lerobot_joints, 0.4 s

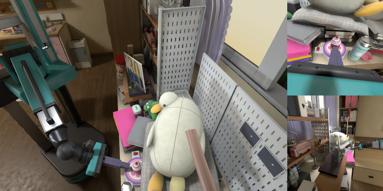R joints 17 71 85 68 -47 -90, 792 -33 855, 73 49 -48, 56 -83 0, 0. Torso joints 665. Camera 1063 -222 1565, -46 59 -66, 81 59 -4
{"j1.pos": 16.6, "j2.pos": 70.6, "j3.pos": 85.4, "j4.pos": 68.4, "j5.pos": -46.7, "j6.pos": -90.4, "grip.pos": 0, "t1.pos": 664.7}

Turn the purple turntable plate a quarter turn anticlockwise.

{"j1.pos": 15.7, "j2.pos": 71.1, "j3.pos": 80.3, "j4.pos": 65.4, "j5.pos": -46.1, "j6.pos": -85.5, "grip.pos": 0, "t1.pos": 664.7}
